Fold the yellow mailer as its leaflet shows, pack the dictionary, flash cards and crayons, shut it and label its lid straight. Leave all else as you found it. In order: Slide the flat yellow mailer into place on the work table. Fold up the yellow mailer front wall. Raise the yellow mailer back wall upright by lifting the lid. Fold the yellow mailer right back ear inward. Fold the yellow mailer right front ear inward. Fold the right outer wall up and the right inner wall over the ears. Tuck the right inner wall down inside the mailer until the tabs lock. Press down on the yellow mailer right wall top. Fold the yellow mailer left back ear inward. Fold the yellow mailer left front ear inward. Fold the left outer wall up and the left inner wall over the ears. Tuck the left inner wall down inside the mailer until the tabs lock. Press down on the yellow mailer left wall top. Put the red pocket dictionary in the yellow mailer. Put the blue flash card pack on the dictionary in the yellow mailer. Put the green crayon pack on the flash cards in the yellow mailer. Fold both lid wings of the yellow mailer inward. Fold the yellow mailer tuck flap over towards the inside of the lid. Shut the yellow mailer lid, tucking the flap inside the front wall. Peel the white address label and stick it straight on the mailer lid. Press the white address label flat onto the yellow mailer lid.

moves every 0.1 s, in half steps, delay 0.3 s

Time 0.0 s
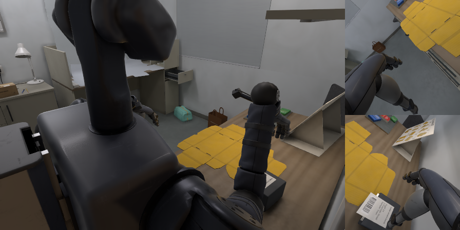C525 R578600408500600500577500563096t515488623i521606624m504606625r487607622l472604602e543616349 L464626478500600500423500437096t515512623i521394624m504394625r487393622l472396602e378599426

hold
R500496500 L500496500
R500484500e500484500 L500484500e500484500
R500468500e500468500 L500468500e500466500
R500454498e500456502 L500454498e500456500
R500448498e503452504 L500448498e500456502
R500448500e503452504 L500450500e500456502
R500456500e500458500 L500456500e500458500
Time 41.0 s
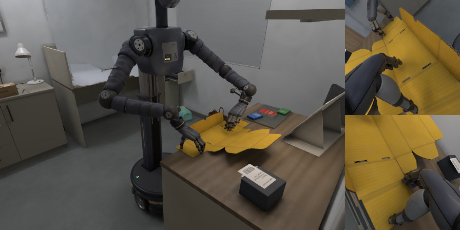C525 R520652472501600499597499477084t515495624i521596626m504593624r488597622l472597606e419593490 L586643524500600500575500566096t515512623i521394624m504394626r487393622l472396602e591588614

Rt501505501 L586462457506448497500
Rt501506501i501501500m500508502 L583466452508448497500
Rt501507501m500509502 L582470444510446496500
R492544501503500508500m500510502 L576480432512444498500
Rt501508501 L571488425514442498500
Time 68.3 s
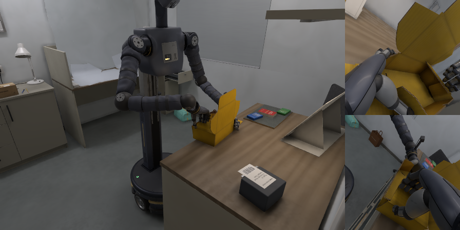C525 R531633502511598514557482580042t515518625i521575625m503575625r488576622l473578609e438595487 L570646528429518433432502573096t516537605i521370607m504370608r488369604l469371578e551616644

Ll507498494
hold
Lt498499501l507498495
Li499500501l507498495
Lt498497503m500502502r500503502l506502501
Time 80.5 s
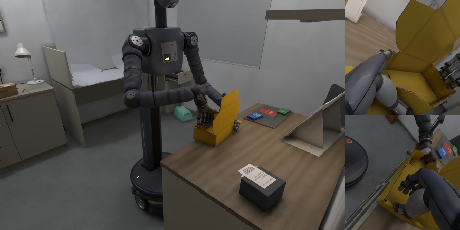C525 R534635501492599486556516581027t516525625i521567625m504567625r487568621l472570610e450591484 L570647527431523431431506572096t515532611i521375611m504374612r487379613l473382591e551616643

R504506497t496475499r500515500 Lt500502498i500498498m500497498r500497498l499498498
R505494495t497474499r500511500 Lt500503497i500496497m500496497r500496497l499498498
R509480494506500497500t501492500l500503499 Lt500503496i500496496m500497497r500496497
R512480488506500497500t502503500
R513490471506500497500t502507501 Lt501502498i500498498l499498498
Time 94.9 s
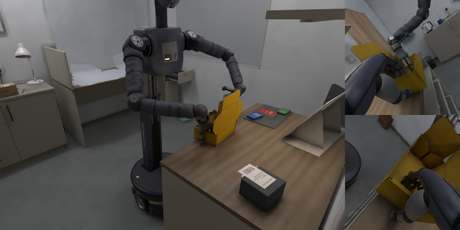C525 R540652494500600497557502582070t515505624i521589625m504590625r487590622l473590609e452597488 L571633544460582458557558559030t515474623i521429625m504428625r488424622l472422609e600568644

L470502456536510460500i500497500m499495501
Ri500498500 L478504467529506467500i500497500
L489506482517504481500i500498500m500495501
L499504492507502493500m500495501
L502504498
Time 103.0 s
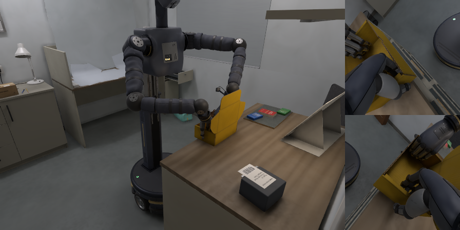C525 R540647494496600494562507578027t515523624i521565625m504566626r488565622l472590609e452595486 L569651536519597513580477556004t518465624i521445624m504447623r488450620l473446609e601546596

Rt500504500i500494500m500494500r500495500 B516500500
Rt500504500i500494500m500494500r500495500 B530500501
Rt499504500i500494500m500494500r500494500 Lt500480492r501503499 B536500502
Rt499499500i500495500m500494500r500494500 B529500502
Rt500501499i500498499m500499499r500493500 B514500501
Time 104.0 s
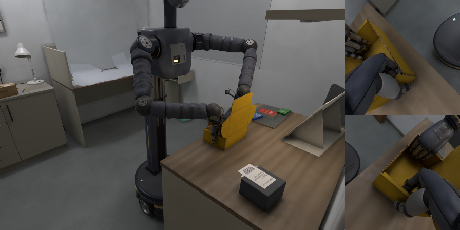C525 R551647484496600495562507578007t515530624i521553625m504553624r488549622l472590609e462595476 L580651525519597514580477556004t518466624i521446624m504448623r488450620l473446609e611545586

hold
hold
Ri499487495m500497499l501501500
hold
Lt499484495i499508497m500502499r500502499
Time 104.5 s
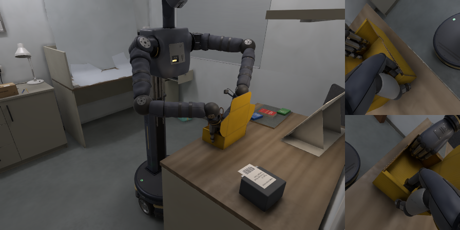C525 R550647484496600495562507578004t515533624i521553625m504552624r488548622l472588610e462595476 L579651526519597513580477556004t518466624i521446624m504448623r488451620l473446609e611546586

R502508498 L495500497500494500500t500495499i500503499m500501500r500501500
R500512500 L491500497498490502500t500501500i500499500m500499500r500499500l500499500e500500502
R498510502 L494496501495492507500t500502499i501497500m500498500r500497500l500497500e509520527
L501486506492496512500t500502499i500495500m500496500r500496500l500496500
L505460507488500514500t500502499i500495500m500495500r500495500l500495500
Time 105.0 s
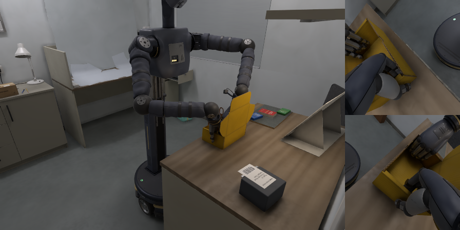C525 R550648484496600495562507578004t515532624i520552625m504551624r488548622l473588610e462595477 L579651526518597514578477558006t518468625i520446624m504448623r488451621l473446609e611545586

L507436503488500514500t498506500i500491501m500489501r500485501l500490500
L504424501t498504500i500492501m500490501
L500426500500500500500t498502500i500493501m500492501l500492500
L490444491505500495500t498500500m500496501r500495500l500494500
L481466483505500495500m500498501
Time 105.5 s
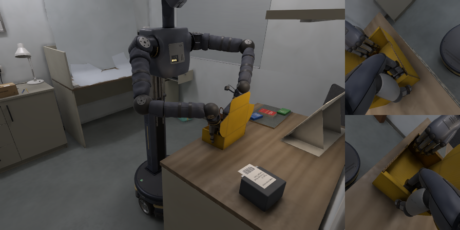C525 R550648484496600494562507578004t515532624i520552625m504551624r488548622l473588610e462595477 L579639527508600505578491561022t517474624i521437624m504437624r488437621l473436609e615545599

L481490481504500497500
L483504485502500498500
L490508491
hold
hold
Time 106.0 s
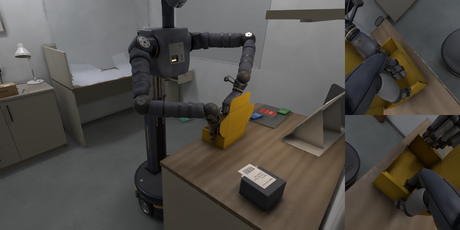C525 R550648484496600495562506578004t515532624i520552625m504551624r488548622l473588610e462595477 L575631524511599508578487561026t515474624i521433625m504433625r488432621l473430609e614538594

L500500500
hold
L498502500
L496504503500498500500
L496510503
L498514500
L500518500
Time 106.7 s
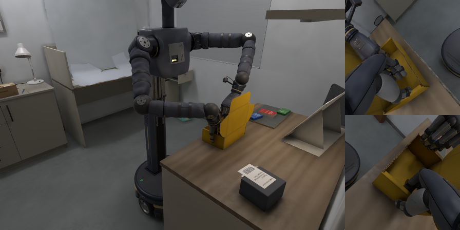C525 R550648484496600494562507578004t515532624i520552625m504551624r488548622l473588610e462595477 L574632523511599508578486561026t515474624i521433625m504433625r488432621l473430609e614538593

L502520500
L502522500
L502528502t499499500
L503530504
L503532504t498498501
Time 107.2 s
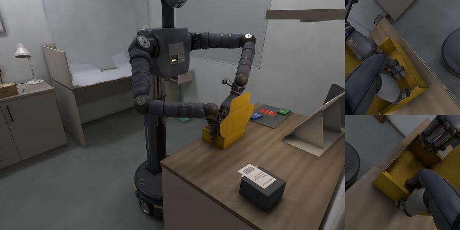C525 R550648485497600494562507578004t515532624i520552625m504551624r488548622l473588610e462595477 L574635523511599508577486562027t516475624i521433625m504433625r488432621l473430609e613539592

L505532505t498497501
R502506498 L505532507t498496501
Ri500488495m501497498 Lt497495500
Lt497494500
L506504497500500500500
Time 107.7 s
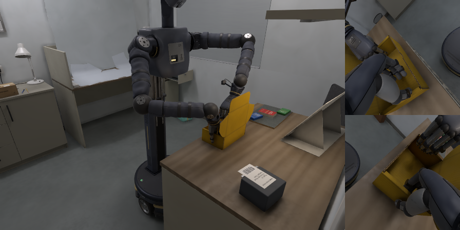C525 R550648485497600494562506578004t515532624i520552625m504551624r488548622l473588610e462595477 L573635523513599509577484562029t516477624i521433625m504433625r488432621l473430609e613539591

Lt497493500
hold
Lt501501500
L498496500498500502500t501503500
hold
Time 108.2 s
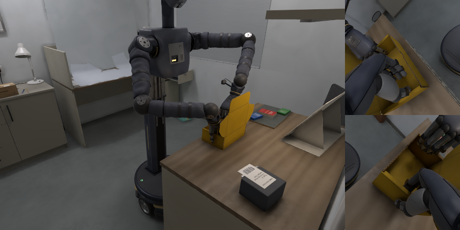C525 R550648484496600495562506578004t516532624i520552625m504551623r488548622l473588610e462595477 L574636522514598510577483562023t514471625i521433625m504433625r488432621l473430609e613538590

Lt501502500
hold
R500508500 Lt501506500i500494501m500494500r499495500l500495500
R500514498 Lt500514500i500486501m500486500r500487500l500489500
R500518498 L503496504497498505500t500522500i500478500m500479500r500479500l500480499
R498518498 L504482513489492516500t500532499i500474499m500476500r500480501l500479497
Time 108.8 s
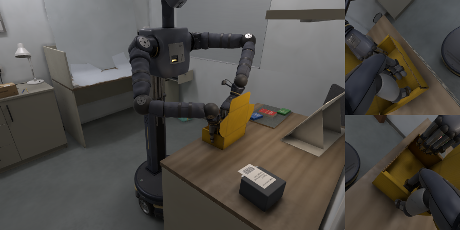C525 R550648485496600495562507578004t516532624i520552625m504551623r488548622l473588610e462595477 L574635522513599509577484562025t515474625i521433625m504433625r488432621l473430609e613539591

L516472526483486521500t500527499i500477499m500476500r500479500l500481495
L551472540488488514500
L583478547493494507500r500489499l499492496
L599486548499498504500i500498500
L604494549t500499500r500497500
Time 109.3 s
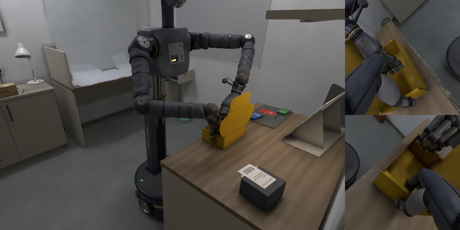C525 R550648485497600494562507578004t516532624i520552625m505550623r488547621l473588610e462595477 L578630528502600501573498568095t515509624i521399625m504399626r488402622l473401605e616541606

L604496549
L600498552
L598498554500498500500
L599500556
L599504558500500498500
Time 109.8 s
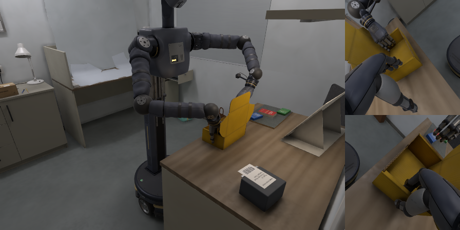C525 R550648485497600494562506578004t516532624i520552625m505550623r488547621l473588610e462595477 L604627542500600500572500569096t515509624i521396625m504397625r488396622l472400604e616545626

L597508557497500494500
L597512557494498491500
L597516557492498489500
L595522559488500488500
L591526558488500488500e496514511
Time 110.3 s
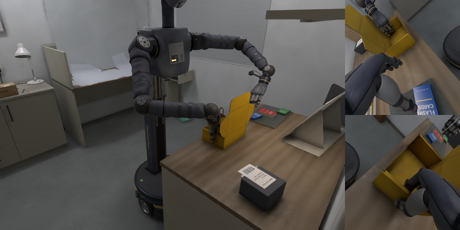C525 R550648485497600494562506578004t516532624i520552625m505550623r488547621l473588610e462595477 L627628556502600497572501570096t515509624i521397625m504397625r488396622l472399604e615547636

L584532551488500488500e496514501
L567538537490500489500
L538548520495500493500
Ri500489495m500498499r500499499 L513548506
L502530498
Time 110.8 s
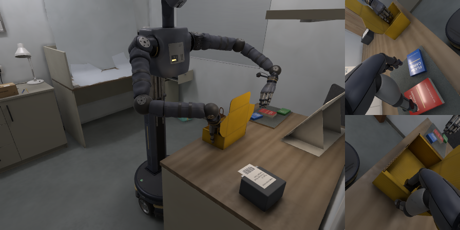C525 R550648485497600494562506578004t516532623i520552625m505550623r488547621l473588610e462595477 L653636572513598485571501570096t515509624i521397625m504397625r488396622l472399604e614552637

hold
Ri499490496
hold
hold
R496516499
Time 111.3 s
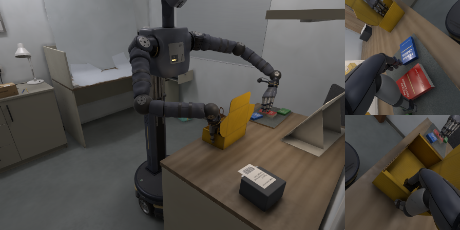C525 R551648485497600494562506578004t516532623i522552625m504550623r488548621l473588610e462595477 L655642573515598485571500570096t515509624i521397625m504397625r488396622l472399604e614556635

L500500500
L500498500
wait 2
L502512498t500498501i500502501m500502500r500502500l500502501
L502524498t500492501i500506501m500505500r500505500l500504502
L502532498t500493501i500505501l500505502
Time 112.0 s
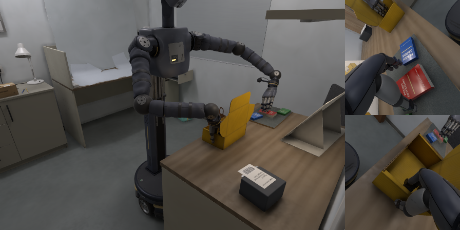C525 R551648485497600494562506578004t516532623i522552625m504551623r488548621l473588610e462595477 L655642573515598485571500570096t515509624i521397625m504397625r488396622l472398604e614555635

L502530500i500501500m500505500r500505500l500505502
L502524500t500497499m500505500r500505500l500505502
L502516498t500497500m500505500r500505500l499506502
L500510498t500497500i500491498m500505500r500505500l499505501
Lt500495500m500505500r500505500l499503500
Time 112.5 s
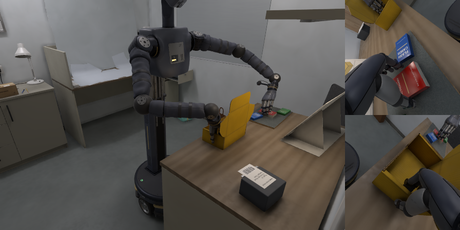C525 R551648485497600494562506578004t516532623i522552625m504551623r488548621l473588610e462595477 L655648573515598485571500570082t515502625i521405627m504403625r488403622l473409608e613560632

Lm500505500r500505500l499500499
Lm500505500r500505500l499498498
Lt500496500m500505500r500505500l499497498
Lt500496500m500505500r500505500
Lt500496500m500505500r500505500l500502499
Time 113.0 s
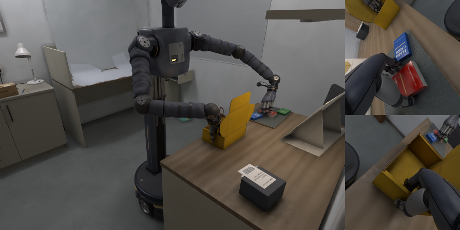C525 R551648485497600494562506578004t516532623i522552625m504551623r488548621l473588610e462595477 L655649573515598485571500570075t515495624i521398626m504412625r488411622l473416611e613560631

Lt500498500i500499500m500501500r500496500l500495500
Lt500493500i500502501m500501500l500493499
Lt500487500i500505502m500502500
Lt500487500r500499500
Li500504501m500506499r500502500l500499500
